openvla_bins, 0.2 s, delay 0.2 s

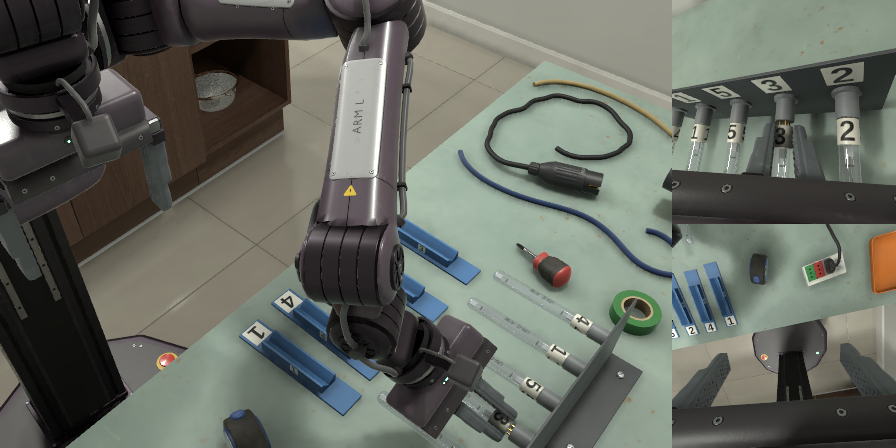R -198 2 577, -1 71 71, -75 46 -47, 110. L 173 211 749, 69 60 41, -59 79 -15, 17. Camera 748, 0 -71 -71

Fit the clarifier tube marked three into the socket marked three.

128 128 128 128 128 128 255 129 129 127 128 128 128 24
